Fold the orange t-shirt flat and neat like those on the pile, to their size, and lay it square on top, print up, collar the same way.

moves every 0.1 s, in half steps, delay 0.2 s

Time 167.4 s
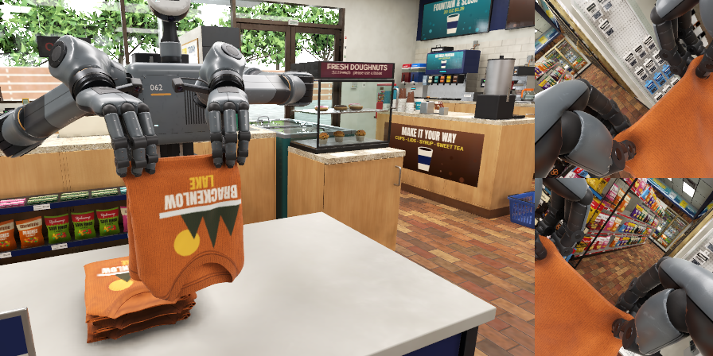C514 R450528379523595477562467429002t519543621i525562625m506560625r487555621e359524460 L479527395504595468482532593001t519457621i525439625m506441625r487447621e517502512

R474514466496502499500 L476512467m500513494r500501500
R474516468496500497500 L476514471496500499500t503473486i498524490
R472516466496500497500 L476514469496500499500
R474516468496500497500 L478514469494500497500r500501500
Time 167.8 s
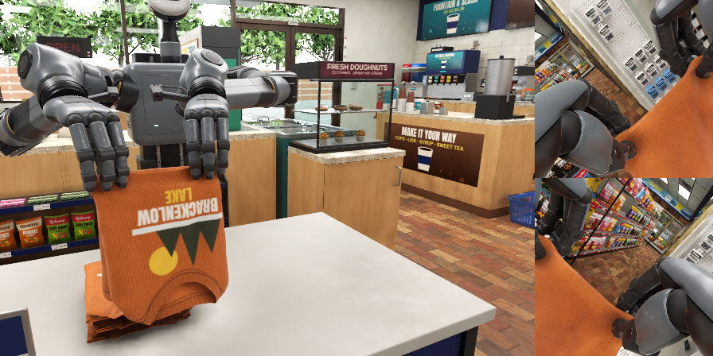C514 R444531371524594475562465430002t519543621i525562625m506560625r487555621e358524460 L473530387506594466482534592001t519457621i525439626m506441625r487448621e507502507

R483518480496500497500 L485518480
R491522491 L493522493496500499500
R496526499496502499500t502522490i498479492 L500526500496500499500
R496526499496502499500t501519492i498481493m500490496r500499500 L500526500496500499500
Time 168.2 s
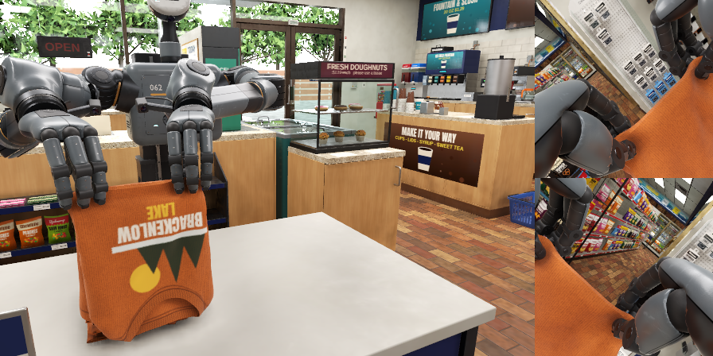C514 R440535366525593473562463430002t519543621i525562625m506561625r487555621e357525460 L469533382507593464482536591001t519457622i525439626m506441625r487449621e501503504

R494526497496500497500t502520491i498480492 L498526498496500499500
R492526497t502524488i498477491m500488495r500498500 L496526497496500497500
R496516499t503525486i498476490 L498516500
Rt503525487 L502504500
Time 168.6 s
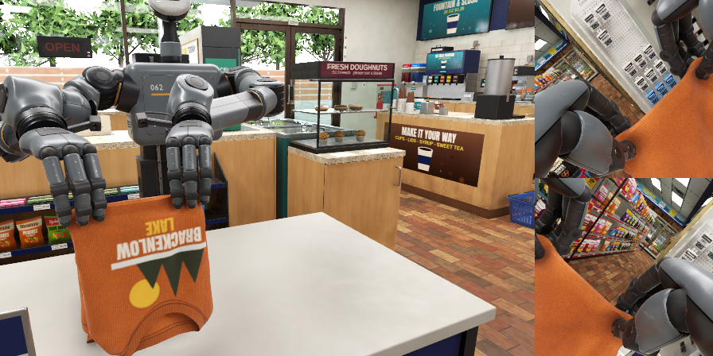C514 R439540365526592471561461431002t519543621i525562626m506561625r487554622e356528462 L469539382507592462483539591001t519457622i525439626m506441625r487449621e500507505

hold
hold
Rm500487494
hold
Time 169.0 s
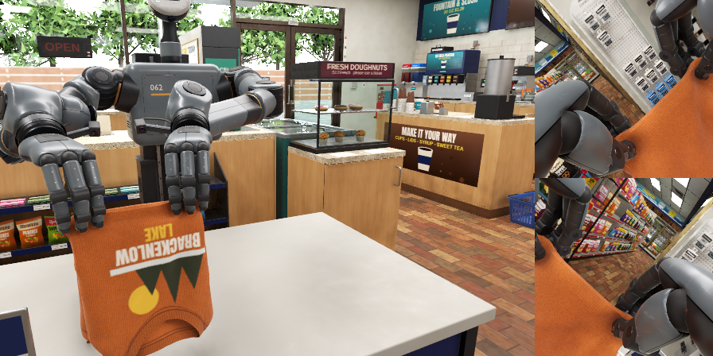C514 R439542366526592471561461431002t519543621i525562626m506561625r487554622e356529463 L468540382508592461483539590001t519457622i525439626m506441625r487449621e499508505

hold
hold
hold
hold
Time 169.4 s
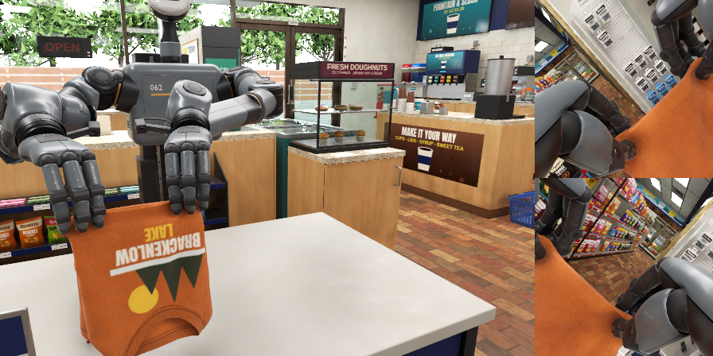C514 R439542365526592471561461431002t519543621i525562626m506560625r487553622e356529463 L468540381508592461483539590001t519457622i525439626m506441625r487449621e499508505

hold
R495508505498500500500 L499508506
R494516511 L496516512498500500500
R492520513498500500500 L494520515e514506504
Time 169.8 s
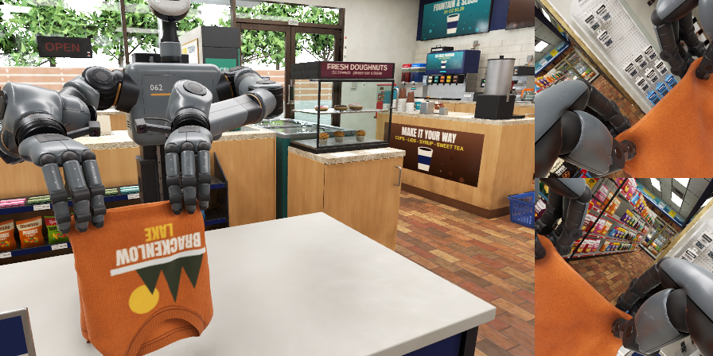C514 R439542366526592471561461431002t519543621i525562626m506560625r487553622e356529463 L468540381508592461483540590001t519457622i525439626m506441625r487449621e499508505

R492518513496500497500 L494518515498500500500
R489512521 L489512521496500497500
R484506526498500500500 L486506528
R482502530496500499500 L486502532496500497500t502476488i498522491m500512495
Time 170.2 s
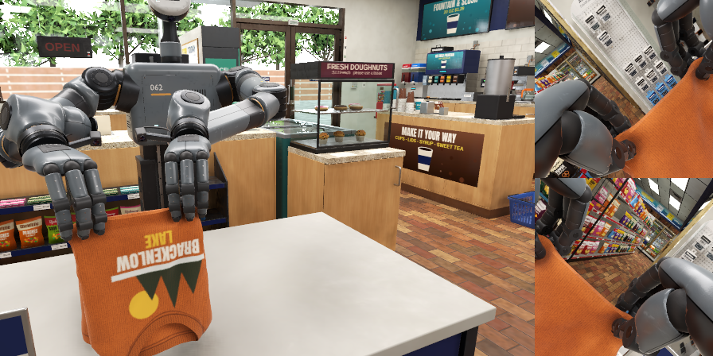C514 R438546369527591469561459432002t519543621i525562626m506560625r487553622e353532465 L467545384508591460483541590001t519457621i525439626m506441625r487449621e502510506

R482500532496500497500 L486500532t503474487i498523490m500512494
R482502532496500497500 L486502530498500500500t502477489i498521492m500512495
R482502530 L484502530498500500500t503474487i498523490m500513494
R482502528498500500500 L486502530496500497500t503473486i498524490
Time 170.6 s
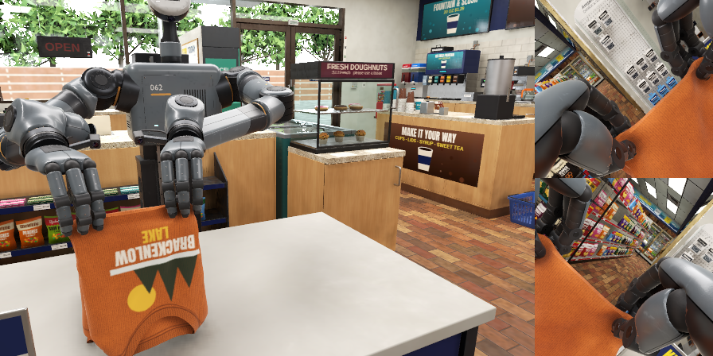C514 R435546375528590467560456433002t519543621i525562626m506560625r487553622e347534470 L464545391510590458483543589001t519457622i525439626m506441626r487449621e506512508

R482500530496500497500 L486502530496500497500
R482506532494500497500 L484506532496500497500e513504508
R481510534494502497500 L483508534494500497500
R481512534494502497500 L483512534494500497500
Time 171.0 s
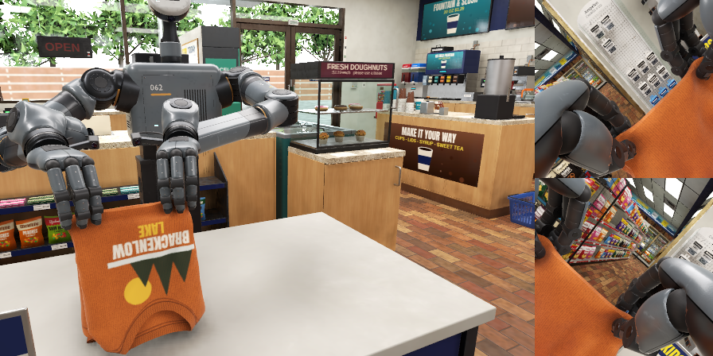C514 R431547381529589464560454434002t519543621i525562626m506560625r487553622e341536475 L460546397511589455484546587000t518457622i525439626m506441626r487449621e510515510

R481512534492500497500 L483514534494500497500
R481512534492500497500e471512537 L483512534493500495500
R481514534492500497500 L483514534493500495500
R482516530494500497500 L486516530494500497500
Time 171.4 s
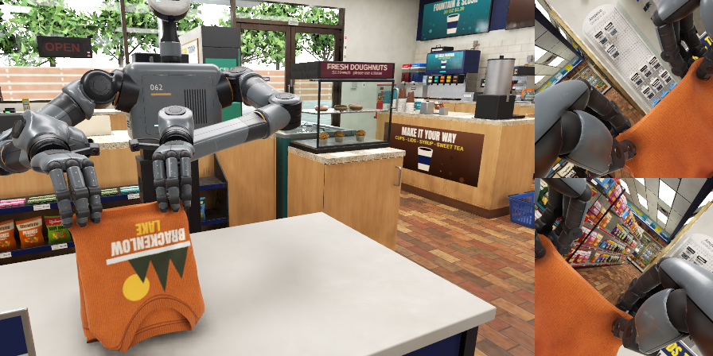C514 R427550389531586459558449437001t519543621i525562626m506560625r487553622e334541484 L456549405513586450485551585000t518457622i525439626m506441626r487449621e513518513

R484518526495500495500 L488518527494500497500e505510507
R487518524495500495500 L489520525494500497500e503510506
R487520524492500497500 L488520527494500497500e501514506
R487520524492500497500 L488518527494500497500e501514506
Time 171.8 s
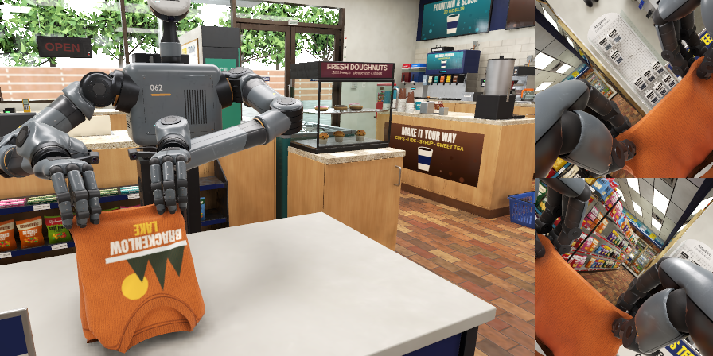C514 R424553395533583456557445439001t519543621i525562626m506560625r487553622e331544490 L454552411515583447486555582000t518457622i525439626m506441626r487449621e514520514

R485520524494500497500 L487520524494500497500e501514506
R485518524494500497500 L489520525494500497500
R487520524494502497500 L489520525495500495500
R487520522494502497500 L489520523495500495500
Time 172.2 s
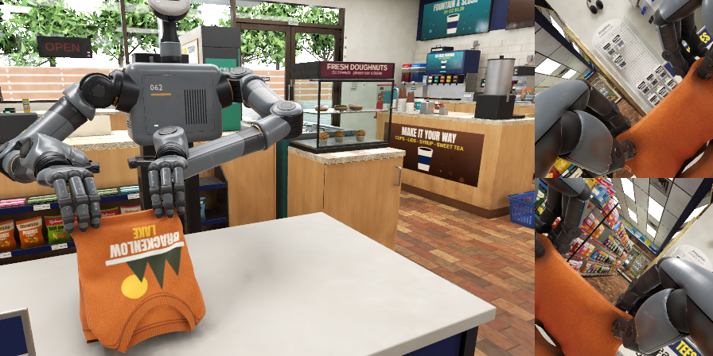C514 R422557400535580452556441442001t519544621i525562626m506560625r487553622e330548498 L451556416516581443487559580000t518457622i525439626m506441626r487449621e514523515

R487520520494500497500 L489520523494500497500
R487520519494500497500 L489520521494500497500
R487520519494500497500 L489522521494500497500
R487522520494500497500 L491522521494500497500
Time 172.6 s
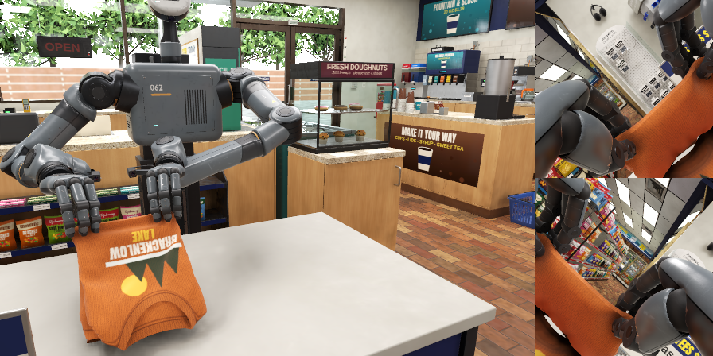C514 R419562405537577448554437444001t519544621i525562626m506561625r487553622e329553509 L448561421519577439489563577000t518457622i525439626m506441626r487449621e513528517

R487522520494500497500 L491520521496500497500e496508501
R489520519494500497500 L491520521496500497500r500501500
R490518517494502497500 L491520519494500497500
R492514511 L494514511
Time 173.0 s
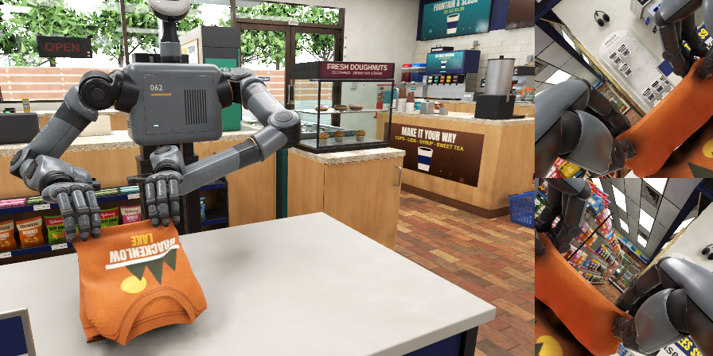C514 R417566409539575446553434447001t519544621i525562626m506561626r487553622e329555515 L447564425520575437490566575000t518456622i525439626m506441626r487449621e513530517

hold
hold
R498500500
hold
hold
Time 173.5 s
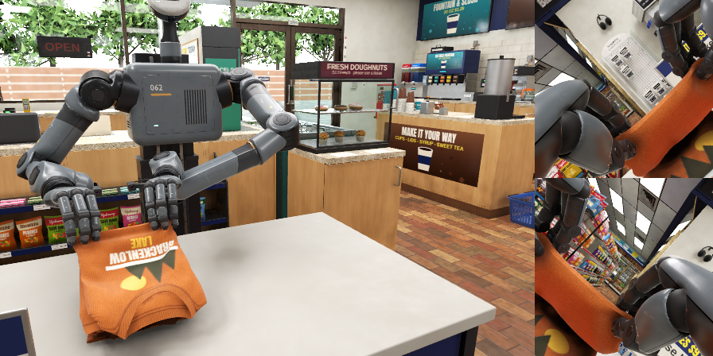C514 R416568411539573444552433448001t519544621i525562626m506561626r487553622e331557520 L445567427521573435491568573000t518456622i525439626m506441626r487450621e512532518

hold
R493506507498500500500 L497506508498500498500
R490514515496500499500 L492512515496500497500
R487516519494500497500 L491516521496500497500
R487516519 L491516521496500497500
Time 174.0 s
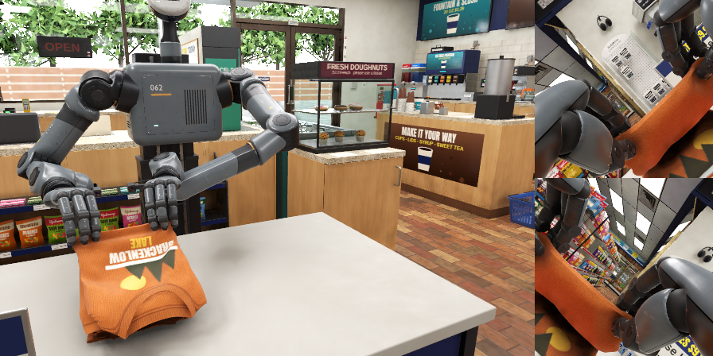C514 R416569412539573444552432448001t519544621i525562626m506561626r487553622e330557521 L445568428521572434491568573000t518456622i525439626m506441626r487450621e512532518

R487518519496500497500 L491518519496500497500
R487516519496500497500 L492518517496500497500
R487518519496500497500 L489518519496500497500e492508501
R488516517494500497500 L489516519496500497500e492506499
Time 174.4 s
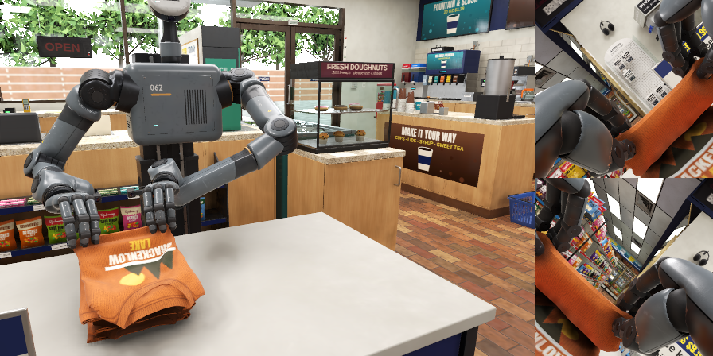C514 R413572416540570442551430451001t519544621i525562626m506561626r487553622e331558527 L443571432522570432492571570000t518456622i525439626m506441626r487450621e510535519

R490516515 L494516515e494506501
R492516513496500499500 L494516513498500500500
R492516511496500497500 L494514513496500497500
R492514511 L496514514496500497500
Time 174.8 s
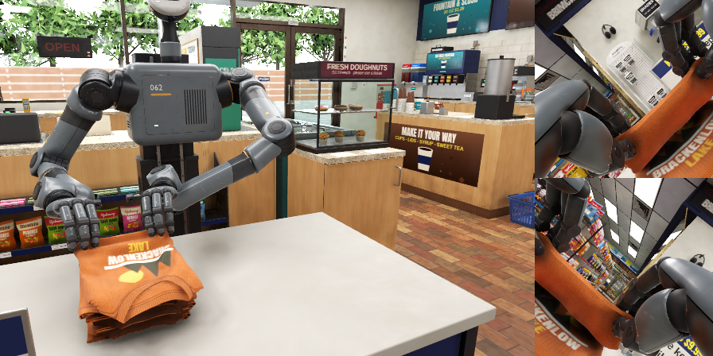C514 R412575419541568440551428453001t519544621i525562626m506561626r487553622e331559533 L441575435523568431493572569000t518456622i525439626m506441626r487450621e509537519

R492514511496502497500 L496516512496500497500
R492516511 L496516512
R492514511496500499500 L496514512498500498500
R492514511 L496514512496500497500
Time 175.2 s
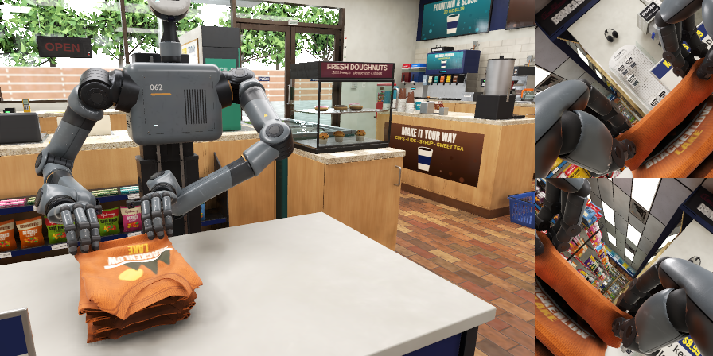C514 R410579422542566438549426455001t519544621i525562626m506561626r487553622e333559537 L440578438524566429494574567000t518456622i525439626m506441626r487450621e507539520

R493514509498500498500 L497514510
R495512507 L497514508
R495512505498500500500 L497514506498500500500
R495512505496500499500 L497512506
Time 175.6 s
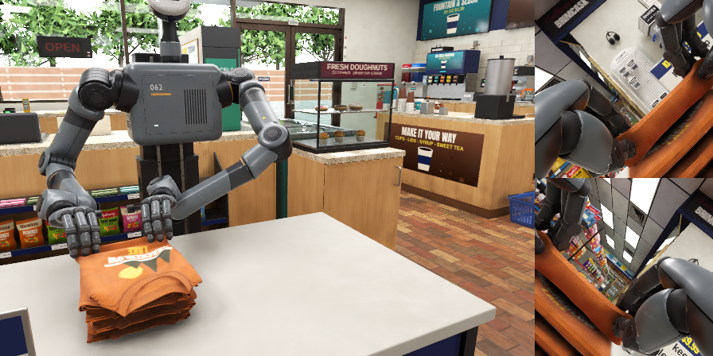C514 R409582424543564437549424456001t519544621i525562626m506561626r487553622e334559541 L438581440524564427495576565000t518456622i525439626m506441626r487450621e506541521

hold
hold
hold
L502502500500500498500
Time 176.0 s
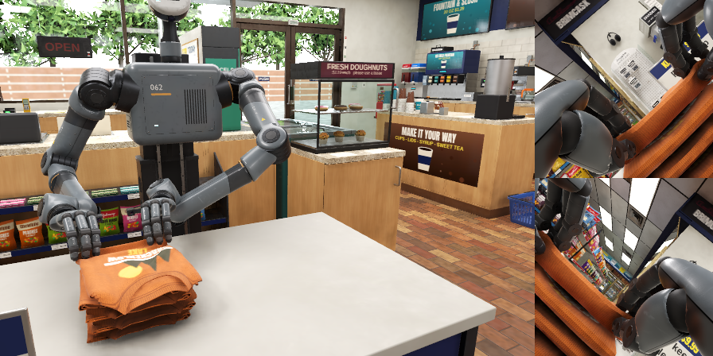C514 R409583425543563436549424458001t519544621i525562626m506561626r487553622e334560542 L438582441524563427495576564000t518456622i525439626m506441626r487450621e505542522

hold
R498498500 L500498500
R496488497502504500500 L501488496502502500500
R495476495504504501500 L499476492504502503500e511482491
R495468495506504501500 L501468490504504503500
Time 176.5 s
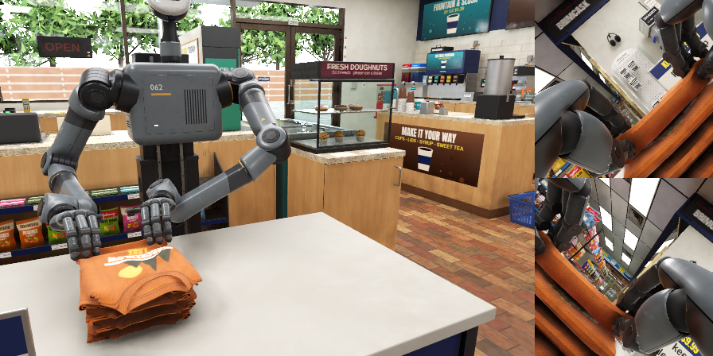C514 R409583425543563436549424457001t519544621i525562626m506561626r487553622e334560542 L438582441524563427496576564000t518456622i525439626m506441626r487450621e505542522

R493470495504506503500 L499470490504504501500t503473486
R492480499502506502500 L497480494504504501500
R492492503500506500500 L498494498502504500500
R492498503 L498498498500506500500i498525489m500514493
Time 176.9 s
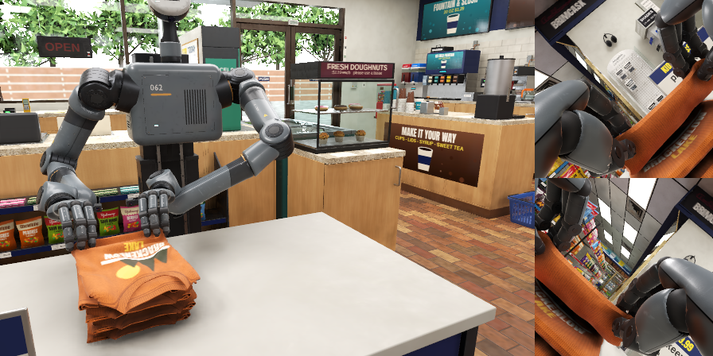C514 R408577424539566436548426453001t519544621i525562626m506561626r487553622e334559543 L437576439521566428497574567000t518456622i525439626m506441626r487450621e508538520

R492502503500504500500 L498502500
R495508505 L499508504
R499516506498500500500 L501516508498498498500
R501520506496498497500 L503520508496498497500
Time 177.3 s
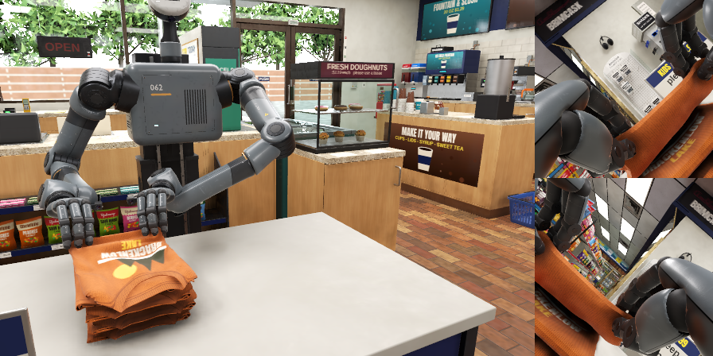C514 R406577425538566435546426452001t519544621i525562626m506561626r487553622e335560545 L436576439519566427498574567000t518456622i525439626m506441626r487450621e508538520

R499520506496498497500 L503520510496498497500
R499520506498498498500 L503520510498496500500
R501518506498496500500 L501518510498496500500
R499512504498498500500 L501512506e494502499
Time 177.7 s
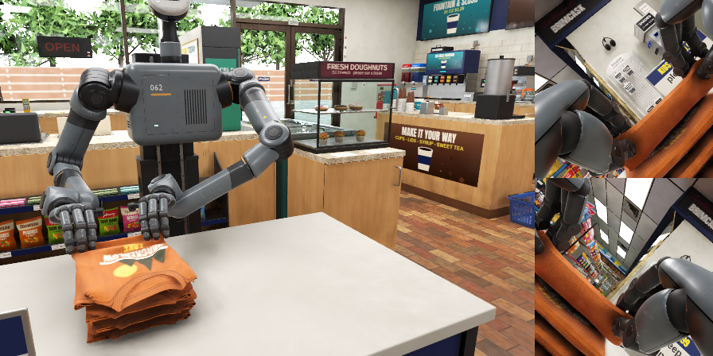C514 R407581426540564434546424454001t519544621i525562626m506561626r487553622e336560546 L437580441521564426498576565000t518456622i525439626m506441626r487450621e507540521

hold
hold
hold
R498498502t502522490i498477491m500488495 L502500500t502476488i498523491m500513494r500499500
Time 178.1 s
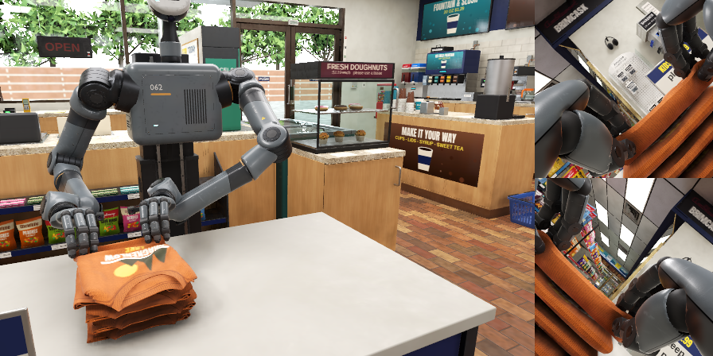C514 R407583427541563434547424455001t519544621i525562626m506561626r487553622e336560547 L437582442522563426497577564000t518456622i525439626m506441626r487450621e506541521

R498496502t500509497i499485495m500493497r500503499 L502498500t500488495i499515494m500508496r500496500
R498494502t498493502i500496498m500499498r499507499 L502496502t499506501i500504498m500500498r499490500
R498494502502500500500t498490503i500497499m500499499 L502494502502500500500t498508502i500503499m500501499r499492500
R498494502t498485502i500503499m500504499r499509500 L502494502t498514501i500497499m500495499r499492500
R498492502t499490501i500502499m500502500r500503500 L500492502502500500500t499509501i500499499m500498499r500497500
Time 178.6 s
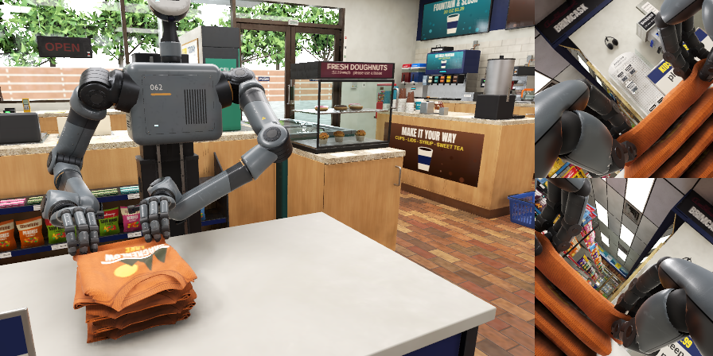C514 R407582428541564435547424455006t518538623i525560625m506560625r486559621e336559547 L437581443522564426497576565005t518462623i525440625m506440625r486442621e506541521

R499492504502500500500t500490500i501506500m500506500r499506500 L498492502502500500500t499512500i501493499m500493499r499493500
R499492504t500499500i500502500m500502500r500502500 L498492502502500500500t500502500i500498500m500498500r500497500
R499494504502500502500t500496500i501506500m500506500r499506500 L497494504502500500500t500505500i501493501m500493501r499492500
R498494502t500499500i500502500m500502500r500503500 L497494504t501501500i500497501m500497501r500496500
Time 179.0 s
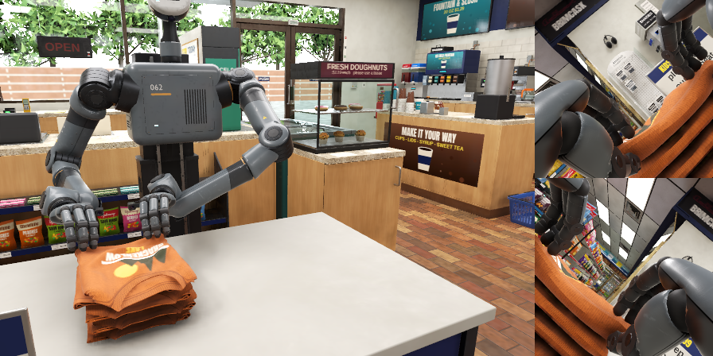C514 R407581428541565435547425454022t517527624i525564624m506565625r486564621e335559547 L437579443522565427497575566021t516473624i525436624m506436624r486436621e507540521

R500492502502500500500t500495500i501506500m500506500r499506500 L500494502502500500500t500505500i501493500m500494500r499493500
R499492504502500500500t500499500i500502500m500502500r500502500 L499492504t500501500i500498500m500499500r500499500
R495492509504500503500t500496500i500505500m500505500r500504500 L497492510504500503500t500504500i500496500m500496500r500496500
R492492515506500503500t500498500i500502500m500501500r500501500 L494492515506500503500t500502500i500499500m500498500r500499500
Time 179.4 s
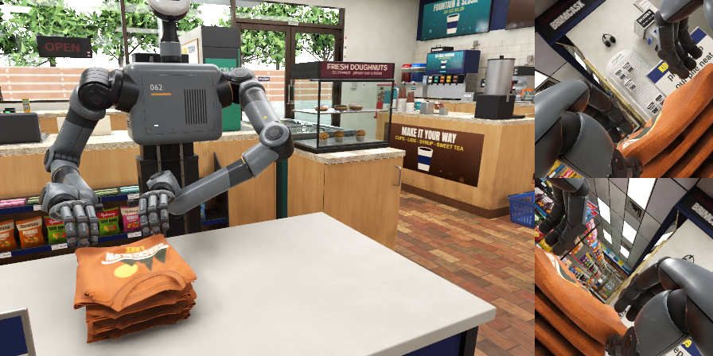C514 R406579429540566436547425453029t517524624i526569625m506570625r485570621e334558547 L436578444522566428497574567030t517476624i526430625m506430625r485430621e507540521

R492490517506500503500t500496500i500503500m500503500r500504500 L494490517506500503500t500504500i500497500m500496500r500496500
R490492517506500503500t500498500r500502500 L493490519506500503500t500502500m500499500r500499500
R490492517t500497500i500503500m500503500r500503500 L493492519506500503500t500503500i500497500m500497500r500497500e502498498
R492490515506500503500i500502500 L494490517506500503500m500498500
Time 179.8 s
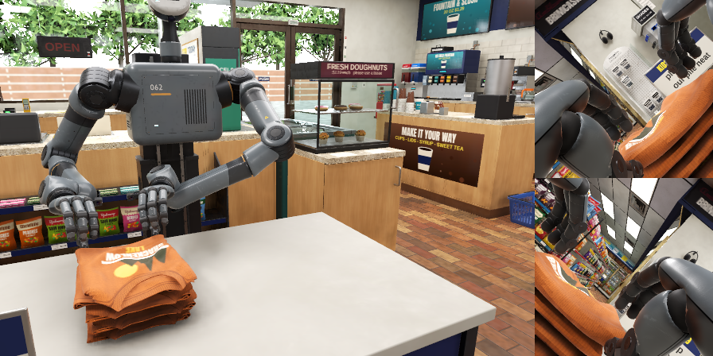C514 R404577432539569439549428450035t517521624i526573625m506573625r485573621e331555549 L435576447520569430495572569036t517479624i526428625m506427625r485427621e508540522

R495476507511498506500t500495500i500505500m500505500r500505500 L497476510511500506500t500505500i500495500m500495500r500495500
R498460500517498508500t500498500i500502500m500502500r500502500 L500460502517498508500t500502500i500498500m500498500r500498500
R498452498521498509500t500493500i501506500m500506500r499506500 L502452498519498509500t500506500i501494500m500494500r499494500
R499452496521498509500t500498500i500501500m500501500r500501500 L504452499519498509500t500502500i500498500m500498500r500498500e511484495
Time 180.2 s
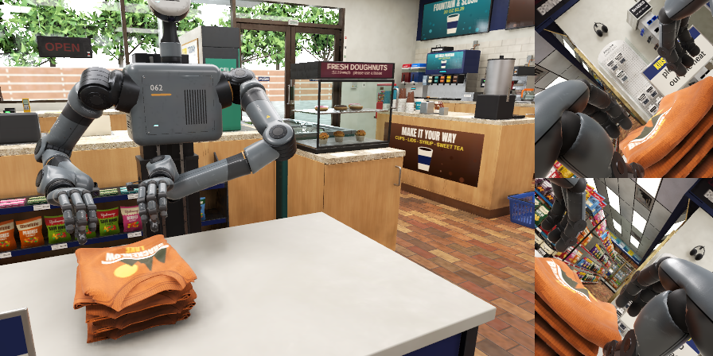C514 R403574434537574444551433446043t516517624i526577625m506577625r485577621e326551549 L434572450518574435493566574043t516483624i526424625m506423625r485423621e510540522

R501454496519498509500t500493500i501506500m500506500r499506500 L504454501519498509500t500507500i501494500m500494500r499494500e509482493
R500456498517498508500i501505500m500506500r500506500 L504456501519498509500i501495500m500495500r500495500
R502472500511500506500t500495500m500505500 L502472500
R502490500
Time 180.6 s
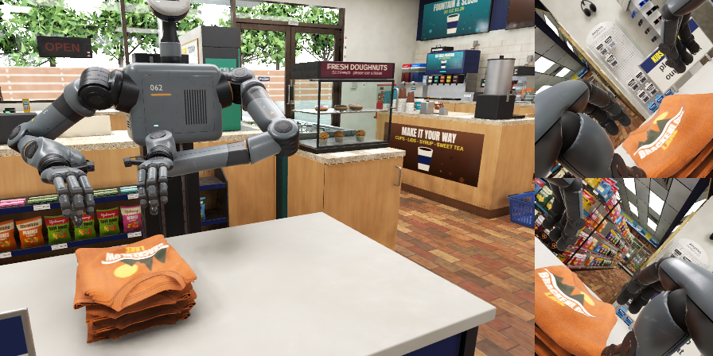C514 R402564434532584456556445438053t516512624i527581625m506581625r484581621e315541538 L434563451513584447488554583053t516488624i527419625m506418625r484418621e512537521

Ri500501500 L500498500500500500500r500499500
hold
hold
Rt501500500i500501500
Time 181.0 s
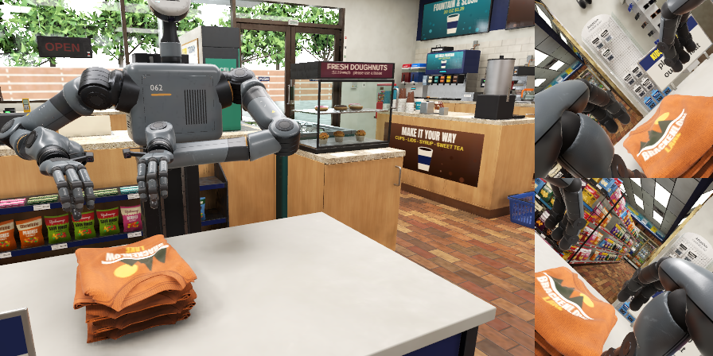C514 R402561434531586459557449436060t516509624i527584625m506585625r484585621e312536534 L435560451512586450487551585059t516491624i527416625m506415625r484415621e512536521

Rt516507501i501510499m500505501
Rt544530494i503528494m500517501r499511500
Rt554554478i505544483m500543495r498526498
Rt537571460i504541479m500552485r496542489
Rt500568456i503526483m500542481r495545478
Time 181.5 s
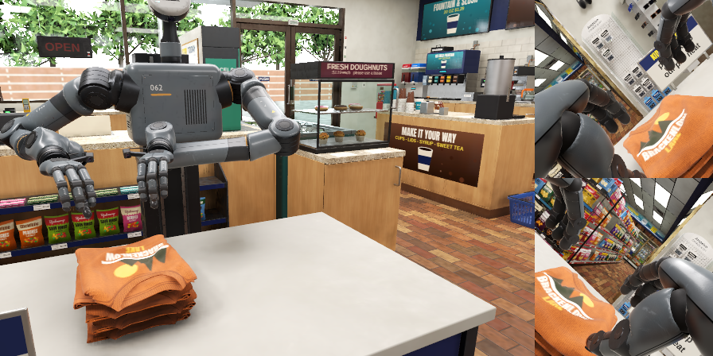C514 R402562434531586458557449436058t559534619i530612619m506605626r483597621e313536534 L435560451512586450487551585059t516491624i527416625m506415625r484415621e512536521

Rt483545470i501511491r497531480
Rt483520487i501506493m500510491
Rt492506497i501505495m500507493r499505494
Rt496502499i501504495m500506494 Lt501500500i500499500
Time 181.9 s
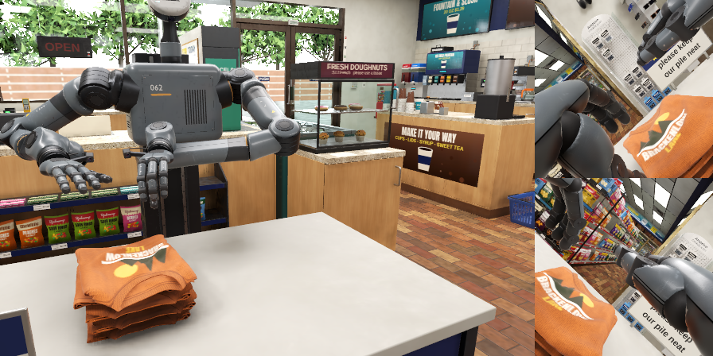C514 R402562434531586458557448436026t564600576i533638602m506646608r478641601e313536534 L435560451512586450487551585059t516491624i527416625m506415625r484415621e512536521

Lt516494501i501490499m500495501r500499500
Ri500502498 Lt543470494i503472493m500484501r499490500
Ri500502497 Lt554446478i505453481m500459496r497469496
Lt537430461i505455475m500444481r495452484
